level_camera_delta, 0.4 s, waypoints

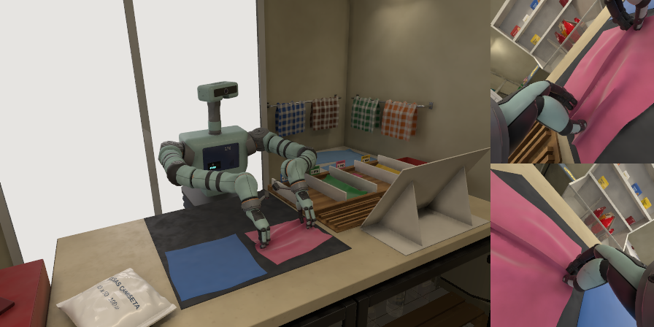R 29 582 944, 0 100 -2, 38 -2 -92, 0, tips 13 35 103, 17 47 104, 3 47 104. L 188 579 1065, 3 100 -7, -37 7 93, 32, tips 13 -18 104, 18 -63 106, 4 -61 105. Base. Camera 589, -2 31 95, 100 5 0

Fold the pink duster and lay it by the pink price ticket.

R500500500t502513494i500492497m500496499 L502487496512500505499t500500501i500505500m500503500 B500500500
